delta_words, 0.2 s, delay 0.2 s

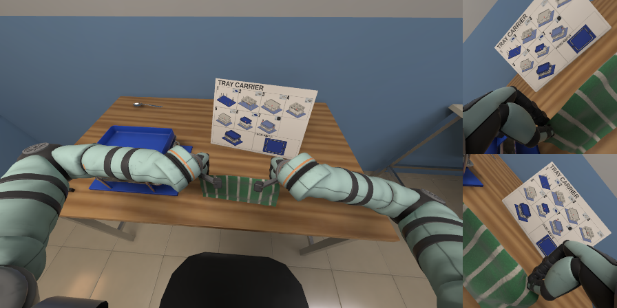R 127 431 246, 0 100 0, 8 0 100, 0, tips 12 28 104, 17 32 102, 6 37 105. L -88 431 264, 0 100 0, -8 0 -100, 0, tips 13 -25 104, 17 -37 104, 6 -37 105. Base. Head 4 44. Camera 582, -1 78 62, 100 1 0

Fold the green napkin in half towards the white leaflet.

R right 5 down 24 away 53 tipnear 1t502514494i499495497m499495497 L right 4 down 23 away 53 tipnear 2t502483495i498511494m498505497 B500500500 E499500
